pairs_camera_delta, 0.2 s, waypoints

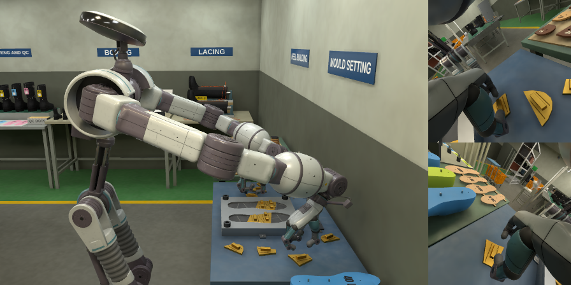R 299 366 1249, 0 97 26, -95 8 -29, 26, tips 24 26 134, 25 90 135, 9 54 93. L 184 255 1771, 1 96 27, 99 2 -12, 22, tips 24 -29 133, 25 -88 135, 8 -54 93. Base. Camera 1547, -1 -97 -26

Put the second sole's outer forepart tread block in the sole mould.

R: position x=+0 y=+0 z=+0 grip=-1 thumb thumb_x=+0 thumb_y=+0 thumb_z=+0 index index_x=+0 index_y=+0 index_z=+0 middle middle_x=+0 middle_y=-1 middle_z=+0 | L: position x=+0 y=+5 z=+2 rotation rx=+0.0 ry=+0.0 rz=-0.1 grip=+1 thumb thumb_x=+0 thumb_y=+1 thumb_z=+0 index index_x=+0 index_y=-1 index_z=+0 middle middle_x=+0 middle_y=+0 middle_z=+1 | base forward=+0 left=+0 turn_left=+0.0
